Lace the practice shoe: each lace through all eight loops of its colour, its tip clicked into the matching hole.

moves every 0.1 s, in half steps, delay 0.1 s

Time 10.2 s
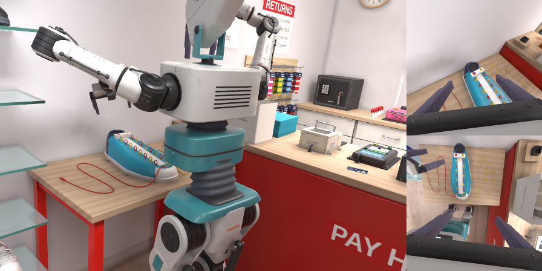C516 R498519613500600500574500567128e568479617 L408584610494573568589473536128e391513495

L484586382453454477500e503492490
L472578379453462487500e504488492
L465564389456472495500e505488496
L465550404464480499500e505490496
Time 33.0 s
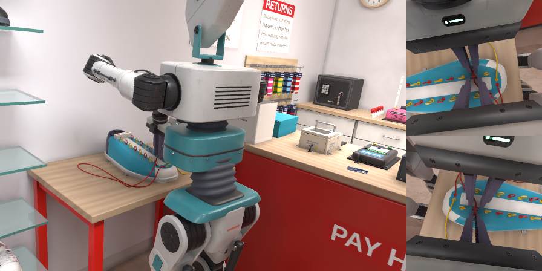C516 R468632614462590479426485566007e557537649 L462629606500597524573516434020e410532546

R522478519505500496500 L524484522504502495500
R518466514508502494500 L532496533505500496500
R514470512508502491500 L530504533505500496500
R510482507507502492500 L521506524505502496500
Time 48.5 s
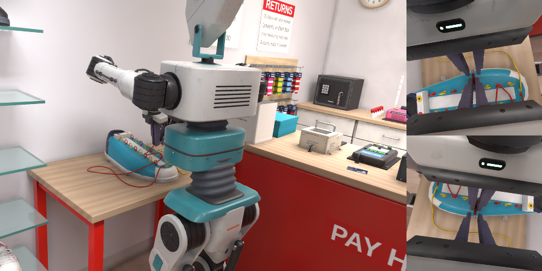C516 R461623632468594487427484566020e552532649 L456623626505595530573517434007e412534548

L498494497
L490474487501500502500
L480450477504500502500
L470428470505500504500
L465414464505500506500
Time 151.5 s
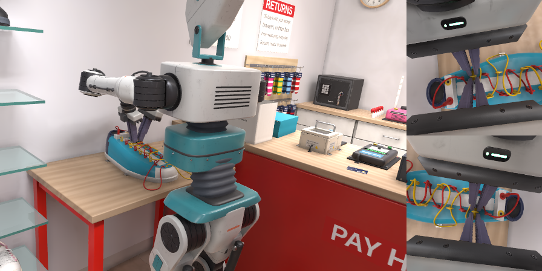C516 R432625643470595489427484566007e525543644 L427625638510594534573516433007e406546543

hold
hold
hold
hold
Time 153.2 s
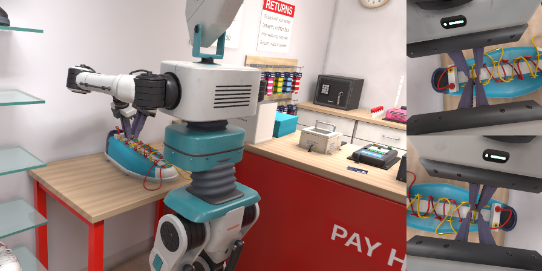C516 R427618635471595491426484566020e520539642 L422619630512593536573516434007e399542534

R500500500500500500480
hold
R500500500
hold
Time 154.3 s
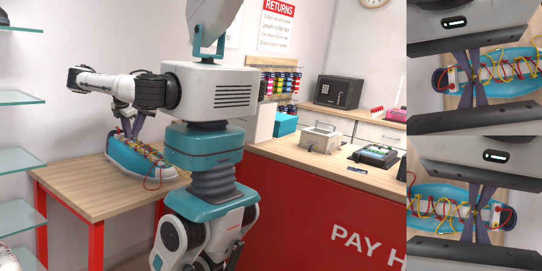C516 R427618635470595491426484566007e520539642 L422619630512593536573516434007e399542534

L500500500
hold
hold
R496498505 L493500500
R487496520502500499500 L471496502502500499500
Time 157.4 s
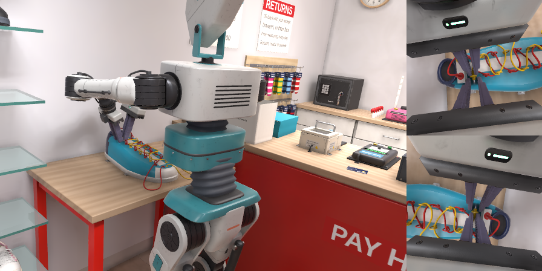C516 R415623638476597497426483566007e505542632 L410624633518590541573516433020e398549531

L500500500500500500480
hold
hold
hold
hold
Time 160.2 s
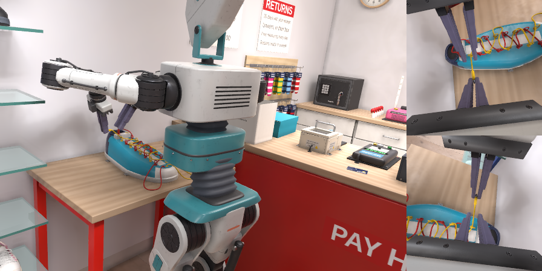C516 R409606624455587480427476564020e514539639 L398607611504591542572526436007e389537510

R481460454484494525500 L475446444500498513500
R480462453482492526500 L478456454500498510500
R479466456482492526500 L486472471498500507500
R480470460482492526500e516530505 L493488488
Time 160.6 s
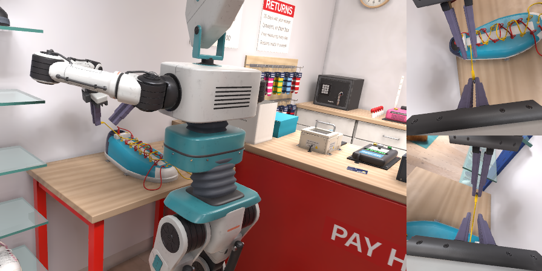C516 R405597614440573466428470563020e520544642 L393596599495591541570533437007e387531498

R478480464486494521500
R471494464492496513500
R468510467496498505500
R470518477
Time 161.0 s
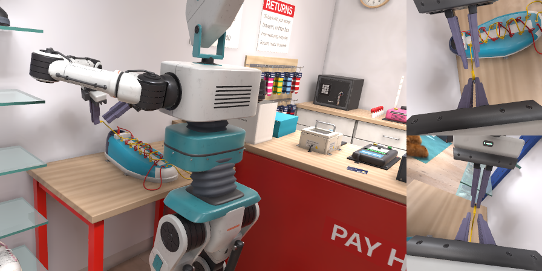C516 R399594606433561458430467563020e520549642 L392596599494591540570533436007e387530497

R480516487
R492508496
hold
hold
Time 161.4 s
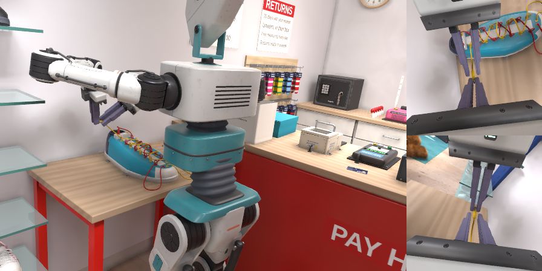C516 R396597603433561458430467563020e516552639 L392596599494591541570533436007e387530497

R500500500500500500480
hold
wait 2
L502500499
hold
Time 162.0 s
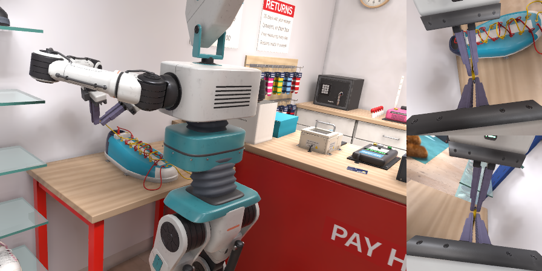C516 R396597603433561458430467563007e516552639 L392596599494591541570533436007e387530497

hold
hold
L500500500500500500513
hold
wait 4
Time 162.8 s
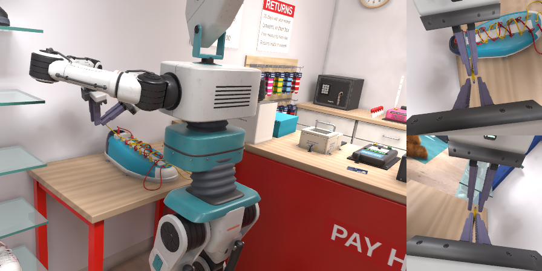C516 R396597604433561458430467563007e516552639 L392596599494591541570533436020e387530497

R501500502503498500500 L496498495
R504500509509494498500 L488490481
R507498520516492498500 L491484464
R510498527525488496500 L517484450
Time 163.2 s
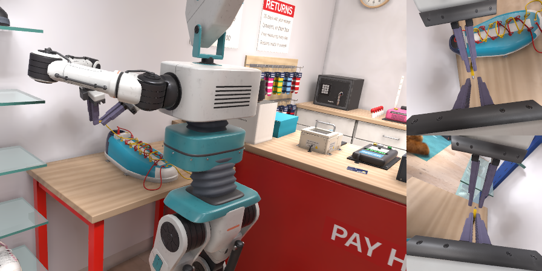C516 R396597605435563459428464560007e516551639 L391594596494591541570533436020e387530495

R512498533529486496500 L545486444
R514498532531484494500 L560488443
R514500535531484494500e492464499 L561492447e504494462
R514500535531486494500 L551494457e505490474
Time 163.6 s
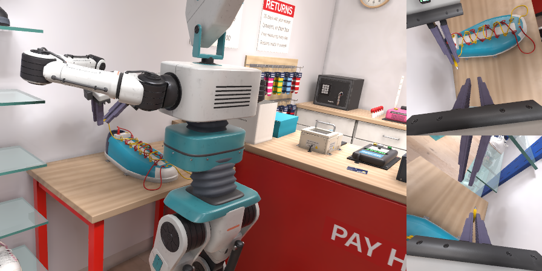C516 R399596612441574467421455542007e514546639 L401591583494591541570533436020e387530484

R514498535531486494500 L537496470
R512498533531484494500 L519498486
R512500533531484494500
R512500533532486496500
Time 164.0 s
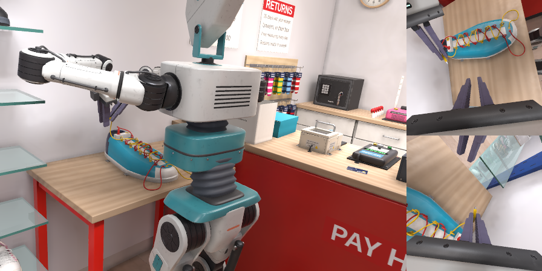C516 R402596620447582479415451521007e513539638 L408591578494591541570533436020e388528479

R512500533532486496500
R514498535531484494500
R512498533529484496500
R512498533529484496500
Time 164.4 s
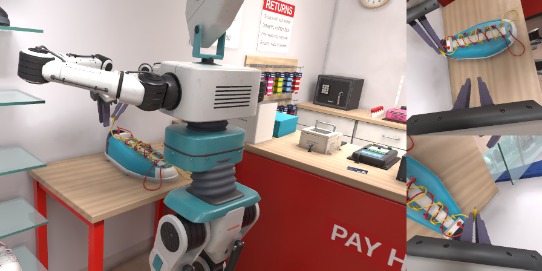C516 R405596627451587494413451499007e512534638 L408591578494591541570533436020e388528479

R514498532531484494500
R512498533531486494500
R512500533531486494500e502474496
R514502535531484494500
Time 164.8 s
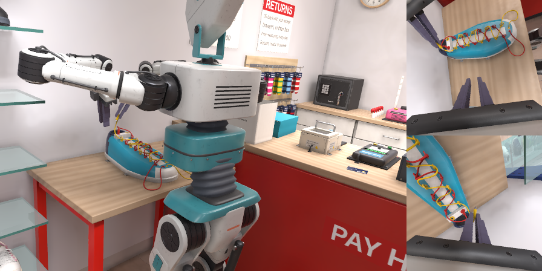C516 R408596635455589509412457477007e513530637 L408591578494591541570533436020e388528479

R514504535529484496500
R514506532529486496500
R513510530532486496500
R510514530532484496500
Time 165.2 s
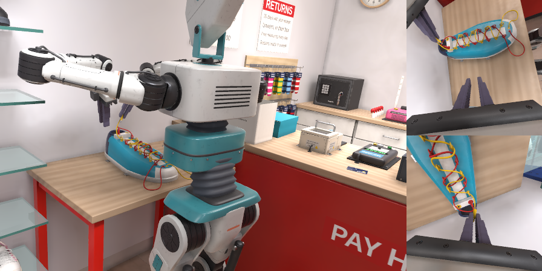C516 R411597642456586524415468458007e514526637 L408591578494591541570533436020e388528479

R512518529529484496500
R511524524529484496500
R508528521531484494500
R508530517531486494500
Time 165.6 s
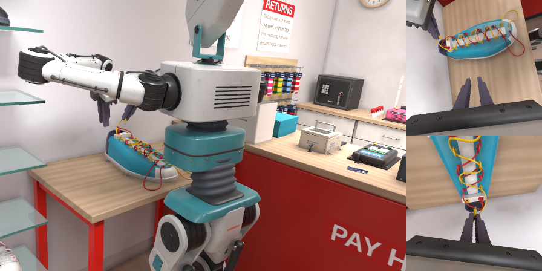C516 R413601648454580538421483442007e514526638 L408591578494591541570533436020e388528479

R506530515529486496500
R505526514525488496500
R504520509517492500500
R503516508509496498500
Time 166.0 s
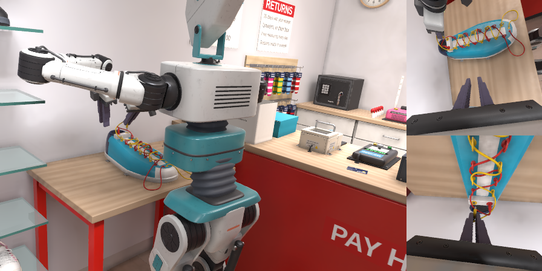C516 R414607651452573550427498432007e513527637 L408591578494591541570533436020e388528479

R503514508
R501508504
hold
hold
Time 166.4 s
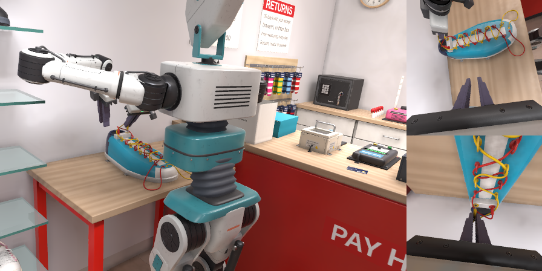C516 R415610653452572551427500431007e512529637 L408591578494591541570533436020e388528479

R499502498
R499504498
R500510500
R500514500
R498514501
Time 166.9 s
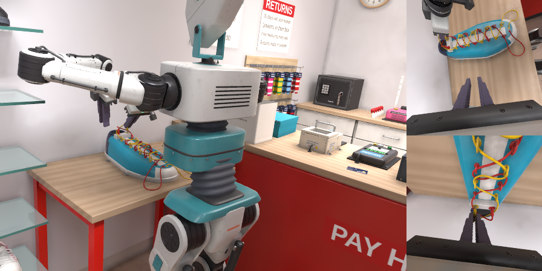C516 R415611653452572551427500431007e512530637 L408591578494591541570533436020e388528479

R500514500e496504498
R500512500e496502498
Re500502500
hold
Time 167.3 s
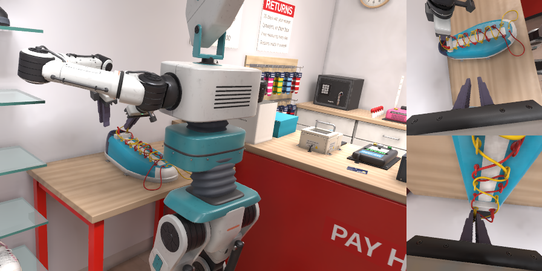C516 R415613653452571551427500431007e511530636 L408591578494591541570533436020e388528479

hold
R500514500
R500520500
R500522500
R500522500
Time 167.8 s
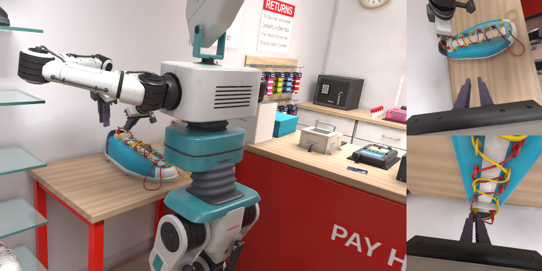C516 R415614653452571551427500431007e511531636 L408591578494591541570533436020e388528479

hold
R500522500
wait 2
R500514500
R500508500
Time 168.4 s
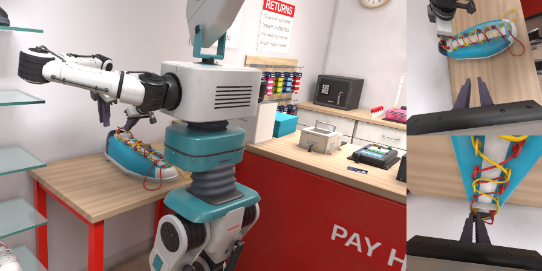C516 R415614653452571552427500431007e511532636 L408591578494591541570533436020e388528479

R500502500
R500498500 L500500500
R500496500
hold
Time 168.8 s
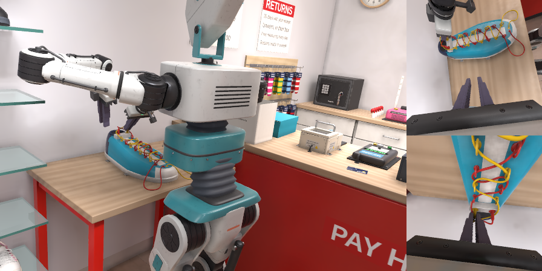C516 R415614653452572551427500431007e511531637 L408591578494591541570533436020e388529479

hold
R499496498501500502513
hold
hold
hold
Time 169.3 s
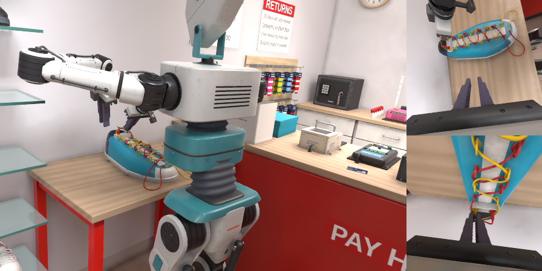C516 R415614653452571551427500431007e511531637 L408591578494591541570533436020e388528479

hold
hold
R508490497
R518468484
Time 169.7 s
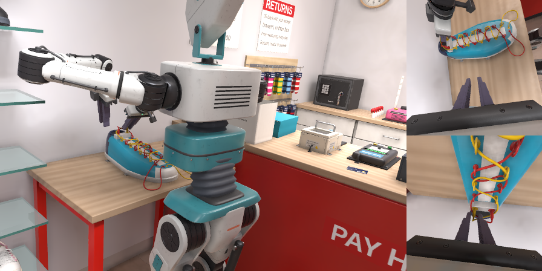C516 R414613652452571551427500431020e511531637 L408591578494591541570533436020e388528479

R536448481
R559438489e553448518
R577438503e574444522
R587446520499500498500e591454525
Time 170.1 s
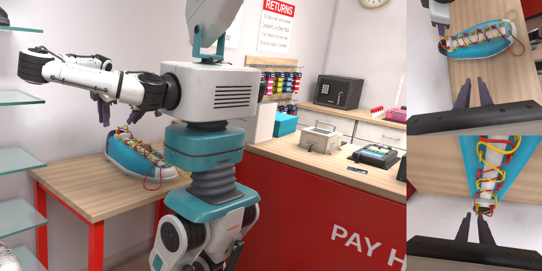C516 R422603649451571551428500431020e519523639 L408591578494591541570533436020e388528479

R584458525e590468520
R568468521e578476514
R545478514
R519490506
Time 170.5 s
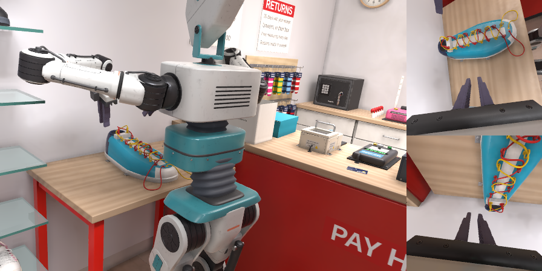C516 R440593654451571550428500431020e537515644 L408591578494591541570533436020e388529479

R504500502
hold
hold
hold
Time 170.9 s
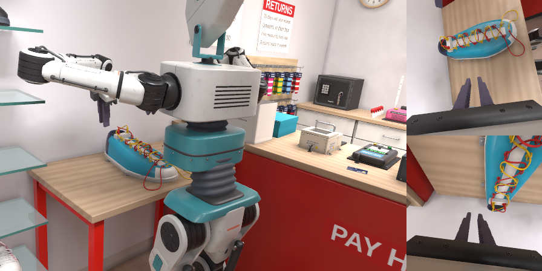C516 R442591654452571551428500431020e540514644 L408591578494591541570533436020e388528479

hold
hold
hold
hold
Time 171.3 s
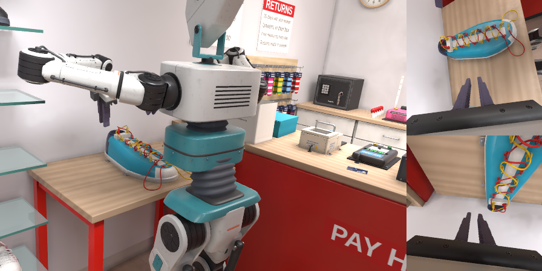C516 R442591654452572551428500431020e540514644 L408591578494591541570533436020e388528479

hold
hold
hold
hold
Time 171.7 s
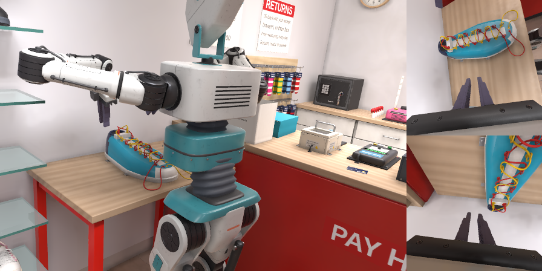C516 R442591654452572551428500431020e540514644 L408591578494591541570533436020e388528479

done
